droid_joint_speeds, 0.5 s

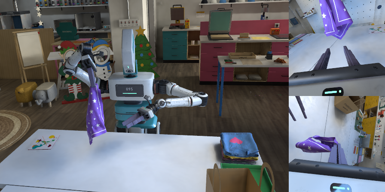R joints 137 30 -93 73 107 -77 -48, 581 -109 1268, 66 32 -68, 72 -2 69, 3. L joints 78 61 -78 127 59 -25 19, 504 41 992, 57 -77 -31, -82 -54 -17, 54. Torso joints 256. Base. Camera 1928 373 1725, -92 -14 -35, -13 99 -4

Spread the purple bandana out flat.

[-0.10, -0.01, 0.00, -0.11, 0.00, 0.01, -0.11, 0.97, -0.31, -0.34, 0.32, 0.12, -0.72, -0.48, 0.86, 0.56, 0.000, 0.000, 0.000, 0.000]
